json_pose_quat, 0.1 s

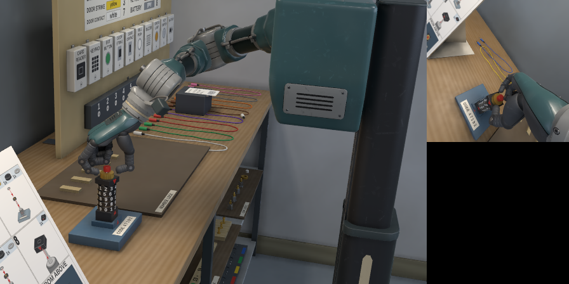R 434 15 131, 0 1 -100, 87 49 1, 19, tips 16 23 106, 17 71 108, 6 43 72, -10 41 62, -22 40 56. Base. Camera 16 1088 605, 17 -93 -32, -98 -20 6
{"arm": {"position": [0.434, 0.015, 0.131], "rotation": [0.001, -0.503, -0.865, -0.006], "gripper": 0.019, "thumb": [0.016, 0.023, 0.106], "index": [0.017, 0.071, 0.108], "middle": [0.006, 0.043, 0.072], "ring": [-0.010, 0.041, 0.062], "little": [-0.022, 0.040, 0.056]}, "base": [0.000, 0.000, 0.000]}

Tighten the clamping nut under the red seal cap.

{"arm": {"rotation": [0.000, -0.500, -0.866, -0.004], "index": [0.017, 0.070, 0.108], "middle": [0.006, 0.043, 0.074], "ring": [-0.010, 0.041, 0.064], "little": [-0.022, 0.040, 0.058]}}
